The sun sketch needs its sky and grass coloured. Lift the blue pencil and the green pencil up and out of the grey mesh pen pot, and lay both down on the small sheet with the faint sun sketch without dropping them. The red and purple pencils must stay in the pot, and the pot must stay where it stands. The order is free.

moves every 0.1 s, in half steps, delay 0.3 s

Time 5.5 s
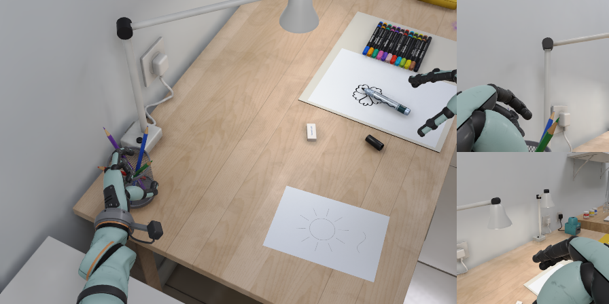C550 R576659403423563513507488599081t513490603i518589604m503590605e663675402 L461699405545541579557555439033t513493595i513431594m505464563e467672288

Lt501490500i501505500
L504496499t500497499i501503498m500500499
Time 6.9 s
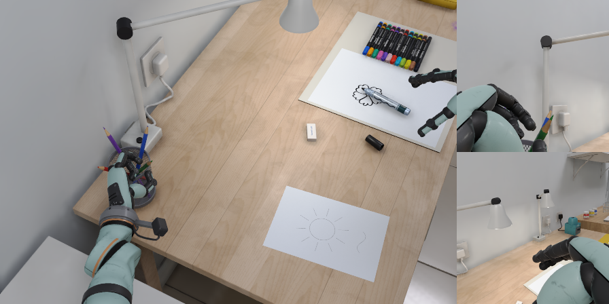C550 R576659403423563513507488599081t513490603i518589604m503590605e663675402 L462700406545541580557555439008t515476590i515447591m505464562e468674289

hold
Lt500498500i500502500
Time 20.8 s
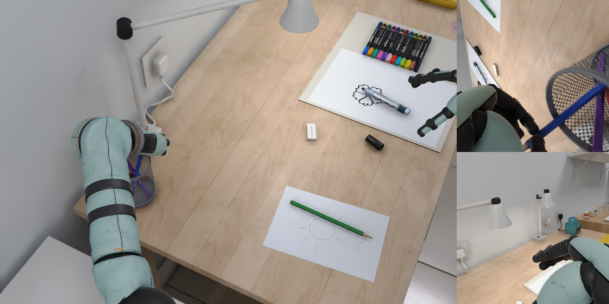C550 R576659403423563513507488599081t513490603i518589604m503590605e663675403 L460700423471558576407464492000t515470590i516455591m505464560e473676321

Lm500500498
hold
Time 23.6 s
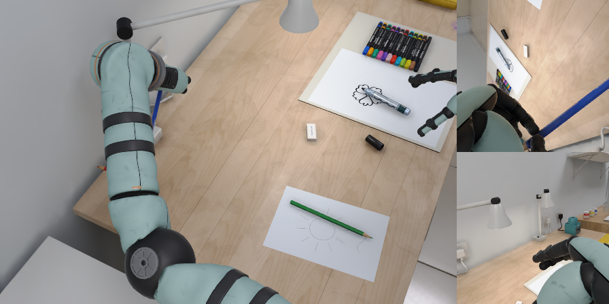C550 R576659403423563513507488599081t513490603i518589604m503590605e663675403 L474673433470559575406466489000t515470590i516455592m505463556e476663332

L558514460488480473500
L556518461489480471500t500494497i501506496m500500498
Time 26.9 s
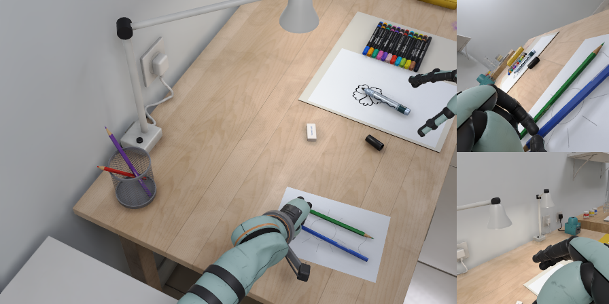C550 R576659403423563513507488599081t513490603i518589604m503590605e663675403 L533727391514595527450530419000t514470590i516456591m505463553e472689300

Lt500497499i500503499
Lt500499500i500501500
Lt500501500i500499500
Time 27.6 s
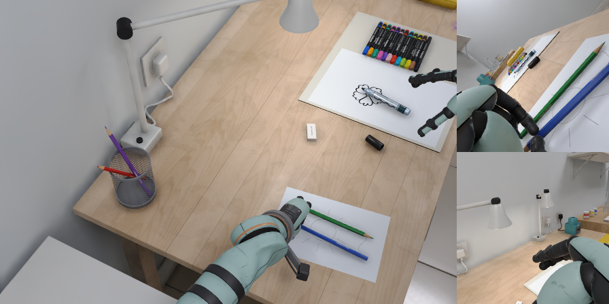C550 R576659403423563513507488599081t513490603i518589604m503590605e663675403 L533727391514595527450530419000t514471591i516454592m505463553e472689300

Lm500501506
L502488499t500503500i499494500m500501506
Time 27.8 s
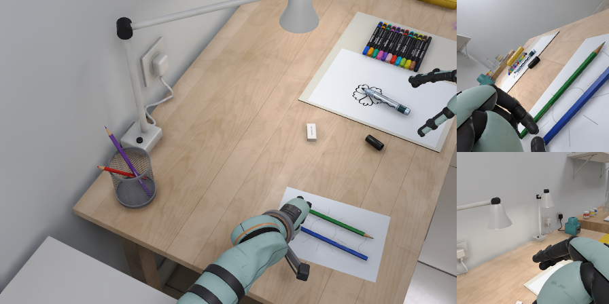C550 R576659403423563513507488599081t513490603i518589604m503590605e663675403 L533727391514595527450530419002t514473590i516452591m505463553e472689300

L502476496t500505501i499494500m500500505
L501462494504498502500t500504500m500500502
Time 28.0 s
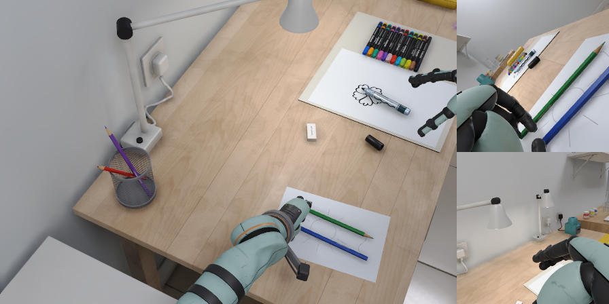C550 R576659403423563513507488599081t513490603i518589604m503590605e663675403 L533727391514595527450530419004t514474590i515449592m505464557e472689300

L501450494510498502500m500499502
L501448492518496506500t500505500i500496500
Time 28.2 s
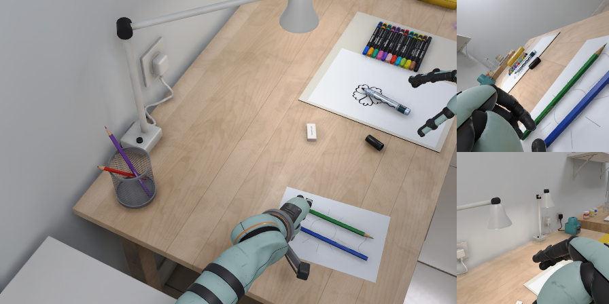C550 R576659403423563513507488599081t513490603i518589604m503590605e663675403 L533725390514595527450530419008t514476590i515445592m505464560e472687300

L501452492523494509500t499509501i499491500
L503454495527494511500t499513502i499486502
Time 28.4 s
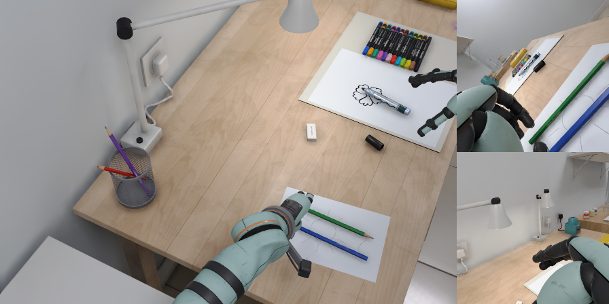C550 R576659403423563513507488599081t513490603i518589604m503590605e663675403 L532719390513594530450533420011t514478590i514443592m505464561e471685299

L505454496530494511500t499514507i499483508
L505454496529492510500t499515511i499483513
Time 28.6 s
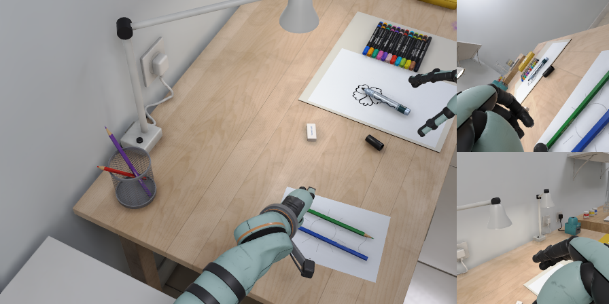C550 R576659403423563513507488599081t513490603i518589604m503590605e663676403 L532714390509592539451538422018t514482591i514440592m505463562e471686297

L504458499526492510500t501518511i500486510
L504462502523494509500t502515506i500491504
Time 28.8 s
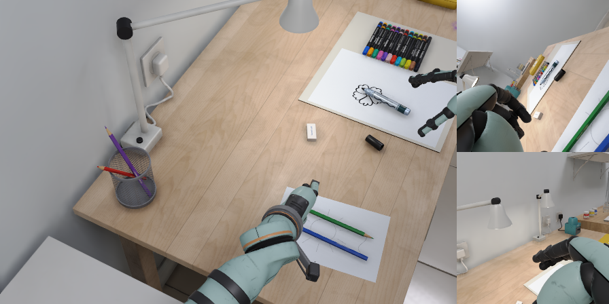C550 R576659403423563513507488599081t513490603i518589604m503590605e663676403 L532709390504587549451544425032t513490594i513429595m505463562e472688295

L504466502516496507500t500508501i501495499
L506476501508498504500t499504499
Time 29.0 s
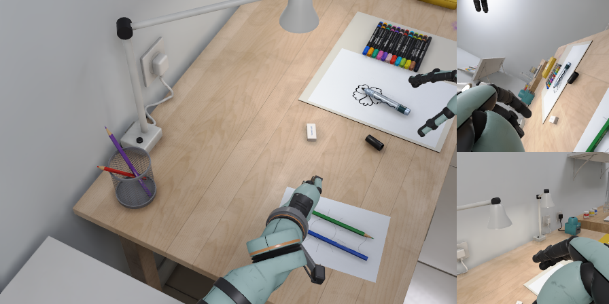C550 R576659403423563513507488599081t513490603i518589604m503590605e663676403 L533704390499582558451550428049t513501603i512416604m505463562e473692293

L503488500i500497499
hold
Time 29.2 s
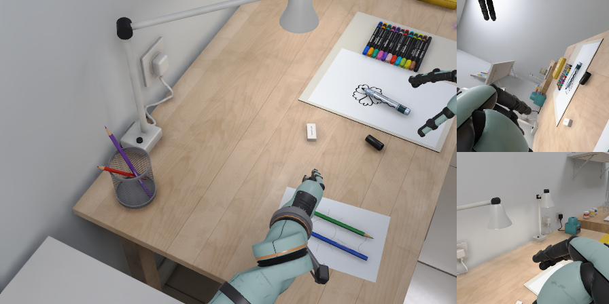C550 R576659403423563513507488599081t513490603i518589604m503590605e663676403 L533701390496578563451553431057t514509604i513414605m505463562e474694293

hold
hold
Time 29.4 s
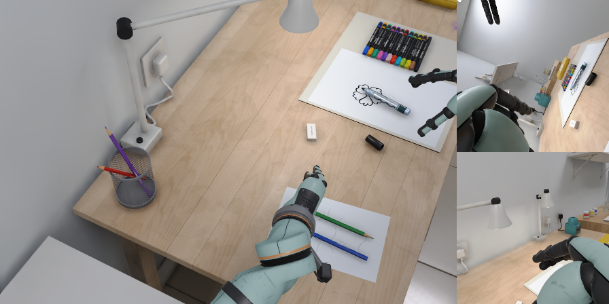C550 R576659403423563513507488599081t513490603i518589604m503590605e663676403 L533699390496577564451554431059t513510603i513414605m505463562e475694294

hold
hold
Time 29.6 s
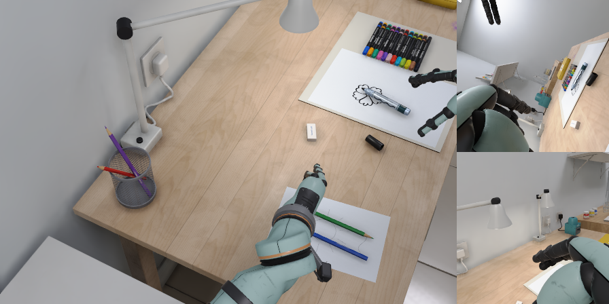C550 R576659403423563513507487599081t513490603i518589604m503590605e663676403 L533699391496577564451554431061t513511603i513411604m505463562e475694294

hold
L503498497
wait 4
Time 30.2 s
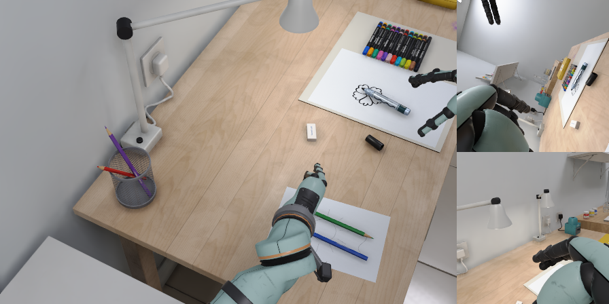C550 R576659403423563513507488599081t513490603i518589604m503590605e663676403 L533700390496577564451554431061t513511603i513411604m505463562e475694294

hold
hold
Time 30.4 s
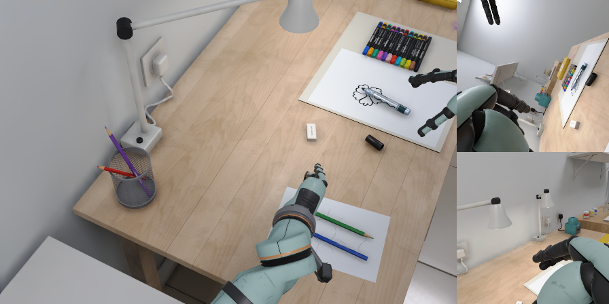C550 R576659403423563513507488599081t513490603i518589604m503590605e663675403 L533700390496577564451554431061t513511603i513411604m505463562e475694294

hold
hold
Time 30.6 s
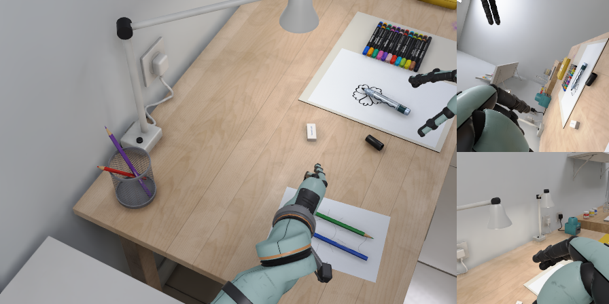C550 R576659403423563513507488599081t513490603i518589604m503590605e663675403 L533700390496577564451554431061t513511603i513411604m505463562e475694294

hold
hold
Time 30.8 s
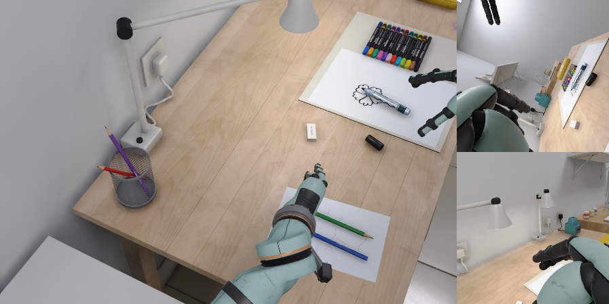C550 R576659403423563513507488599081t513490603i518589604m503590605e663675403 L533700390496577564451554431061t513511603i513411604m505463562e475694294

hold
hold
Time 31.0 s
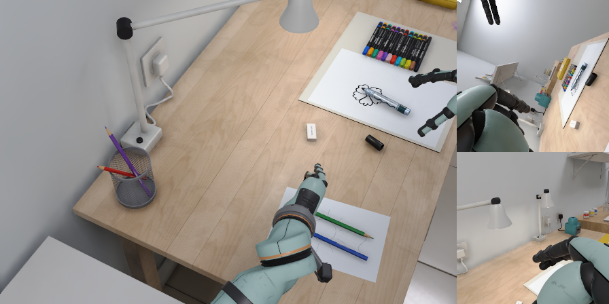C550 R576659403423563513507488599081t513490603i518589604m503590605e663675403 L533700390496577564451554431061t513511603i513411604m505463562e475694294

done
